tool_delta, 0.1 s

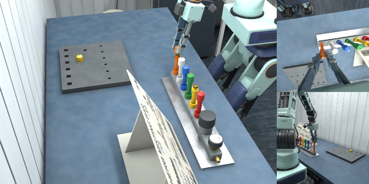R 149 668 1118, -20 98 -7, 32 0 -95, 24. Base. Camera 834, 0 62 78, 100 1 0

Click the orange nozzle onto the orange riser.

R502500510500500500476 B500500500
